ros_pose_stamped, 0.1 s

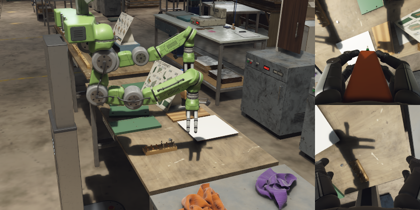R 495 -289 193, 0 2 -100, -41 -91 -1, 126, tips 18 -92 134, 18 93 134, -18 92 134, -18 -93 134. L 648 74 323, 1 0 -100, 36 93 0, 35, tips 19 25 146, 18 -26 146, -18 -26 146, -18 25 146. Base. Camera -259 -1761 988, 33 86 -39, 93 -36 0
right_pose: {position: {x: 0.4953, y: -0.2895, z: 0.1934}, orientation: {x: -0.978, y: 0.211, z: 0.001, w: 0.008}}
right_gripper: {position: 0.1261}
right_thumb: {thumb_x: 0.0184, thumb_y: -0.0925, thumb_z: 0.1336}
right_index: {index_x: 0.0184, index_y: 0.0928, index_z: 0.1341}
right_middle: {middle_x: -0.0184, middle_y: 0.0925, middle_z: 0.1342}
right_ring: {ring_x: -0.0184, ring_y: -0.0928, ring_z: 0.1342}
left_pose: {position: {x: 0.6482, y: 0.0739, z: 0.3228}, orientation: {x: 0.182, y: 0.983, z: 0.000, w: 0.005}}
left_gripper: {position: 0.0350}
left_thumb: {thumb_x: 0.0187, thumb_y: 0.0255, thumb_z: 0.1459}
left_index: {index_x: 0.0184, index_y: -0.0255, index_z: 0.1460}
left_middle: {middle_x: -0.0184, middle_y: -0.0256, middle_z: 0.1460}
left_ring: {ring_x: -0.0184, ring_y: 0.0255, ring_z: 0.1460}
base: {forward: 0.0000, left: 0.0000, turn_left: 0.000}

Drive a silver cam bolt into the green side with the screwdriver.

right_pose: {position: {x: 0.4946, y: -0.2907, z: 0.1932}, orientation: {x: -0.978, y: 0.211, z: 0.001, w: 0.008}}
right_thumb: {thumb_x: 0.0184, thumb_y: -0.0931, thumb_z: 0.1333}
right_index: {index_x: 0.0184, index_y: 0.0926, index_z: 0.1337}
right_middle: {middle_x: -0.0184, middle_y: 0.0926, middle_z: 0.1338}
right_ring: {ring_x: -0.0184, ring_y: -0.0922, ring_z: 0.1341}
left_pose: {position: {x: 0.6476, y: 0.0724, z: 0.3242}, orientation: {x: 0.182, y: 0.983, z: 0.000, w: 0.006}}
left_gripper: {position: 0.0201}
left_thumb: {thumb_x: 0.0184, thumb_y: -0.0061, thumb_z: 0.1312}
left_index: {index_x: 0.0184, index_y: 0.0180, index_z: 0.1225}
left_middle: {middle_x: -0.0184, middle_y: 0.0179, middle_z: 0.1225}
left_ring: {ring_x: -0.0184, ring_y: -0.0181, ring_z: 0.1228}
base: {forward: -0.0454, left: -0.0443, turn_left: -0.002}
